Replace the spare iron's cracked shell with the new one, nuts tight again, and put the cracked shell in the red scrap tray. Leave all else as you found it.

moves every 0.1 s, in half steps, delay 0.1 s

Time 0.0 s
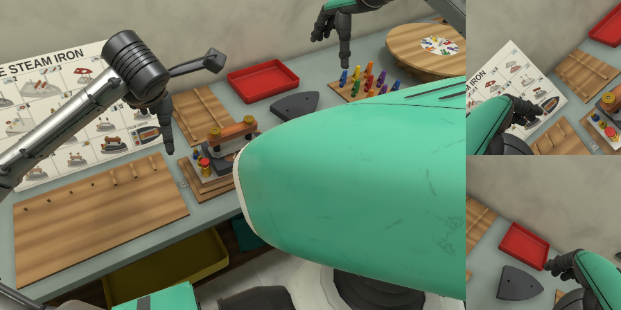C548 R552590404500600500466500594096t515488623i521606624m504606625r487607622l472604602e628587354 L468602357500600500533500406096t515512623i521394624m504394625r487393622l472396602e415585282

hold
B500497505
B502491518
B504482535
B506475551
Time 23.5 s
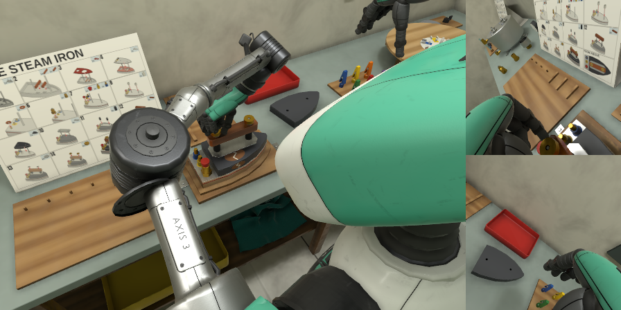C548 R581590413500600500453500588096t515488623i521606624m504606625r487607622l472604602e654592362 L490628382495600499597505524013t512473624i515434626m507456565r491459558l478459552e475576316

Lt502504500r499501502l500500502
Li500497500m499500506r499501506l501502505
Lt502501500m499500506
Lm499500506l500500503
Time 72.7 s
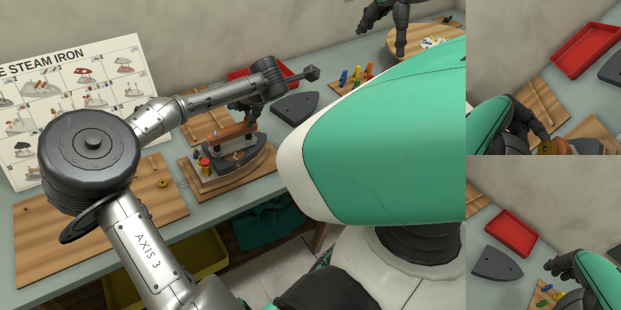C548 R581590413500600500453500588096t515488623i521606624m504606625r487607622l472604602e655592362 L510629393498600505535505407007t508469623i517438625m506455562r490457556l478458551e463566304

Lt518459477
L498496499499496502500
hold
L498496499500496500500t519458477
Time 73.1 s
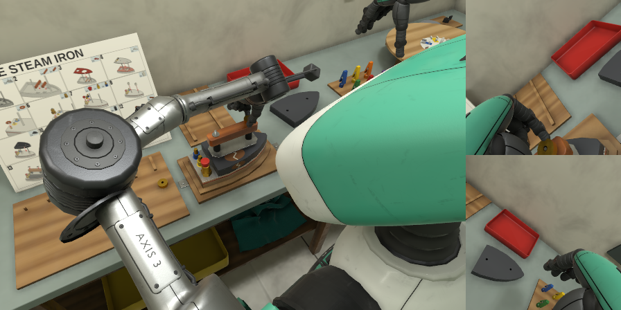C548 R581590413500600500453500588096t515488623i521606624m504606625r487607622l472604602e655592362 L510629393497600505537505407007t509469623i517438625m506455562r490457556l478458551e463566304

hold
L498496499500496500500
hold
L500498500500496500500t519458476i507537479
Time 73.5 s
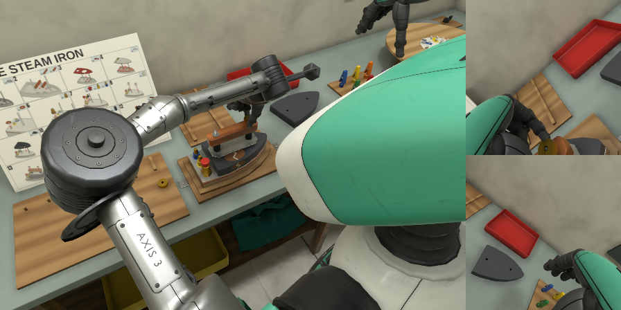C548 R581590413500600500453500588096t515488623i521606624m504606625r487607622l472604602e655592362 L510629393498600504538505408007t509469623i517438625m506455562r490457556l478458551e464566305

hold
L500496500500496500500
L500496500500494500500t520457476
hold
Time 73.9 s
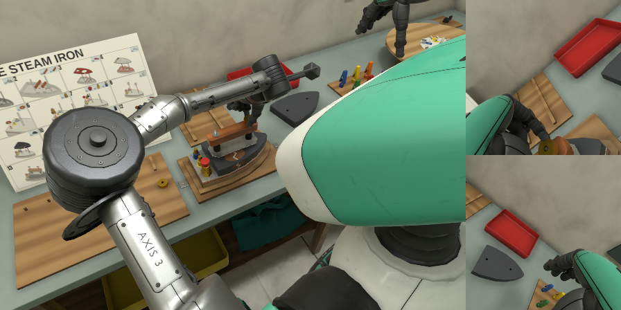C548 R581590413500600500453500588096t515488623i521606624m504606625r487607622l472604602e655592362 L510629393498600504540505408007t509469623i517438625m506455562r490457556l478458551e464566305

hold
L500498500500496500500
hold
L500498500500494500500
hold
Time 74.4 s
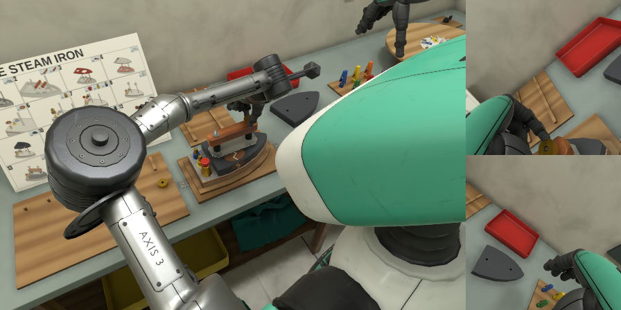C548 R581590413500600500453500588096t515488623i521606624m504606625r487607622l472604602e655592362 L510629393497600504542505409008t510469623i517438625m506455562r490457556l478458551e464566305

hold
L500496500502496501500
L500496500502494501500
L500498500500494500500
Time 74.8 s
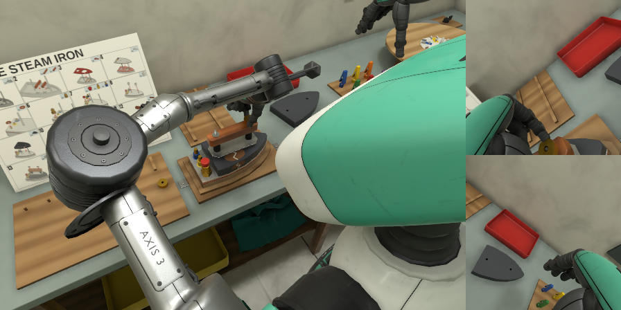C548 R581590413500600500453500588096t515488623i521606624m504606625r487607622l472604602e655592362 L510629393497600505544506410008t509469623i517438625m506455562r490457556l478458551e465566305

hold
L500498500500496500500
L500498500500494500500
hold
